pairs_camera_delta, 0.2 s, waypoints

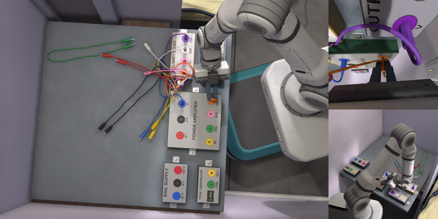R 164 -46 1370, 9 81 57, 99 -12 0, 11. Base. Camera 1427, -1 -10 -100

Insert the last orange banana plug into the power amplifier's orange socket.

position x=+0 y=+1 z=+10 rotation rx=+0.2 ry=+0.1 rz=+0.0 grip=-11 | base forward=+0 left=+0 turn_left=+0.0
